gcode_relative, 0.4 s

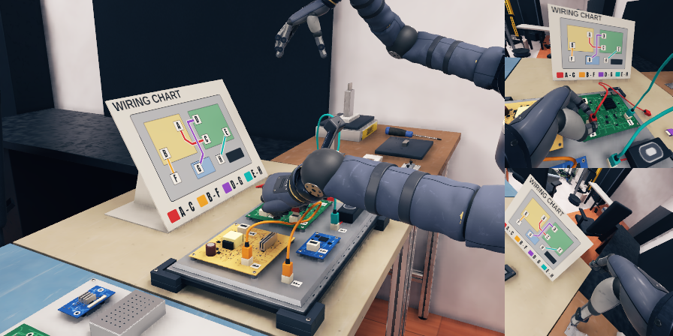R 605 -165 340, 0 0 -100, 100 0 0, 96, tips 15 -12 123, 21 106 124, 4 106 125, -13 107 122, -28 104 102. L 535 248 83, -13 -69 -71, -98 20 -3, 5, tips 16 -32 124, 16 -59 126, 7 -45 62, -10 -43 56, -22 -42 51. Camera 383 1068 425, 26 -91 -31, -96 -28 0

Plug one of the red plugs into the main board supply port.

T1 G91 G1 X0.0 Y-0.1 Z0.0
T2 G91 G1 X2.1 Y-0.7 Z-0.8 A-2.4 B0.9 C-0.5 S0.0
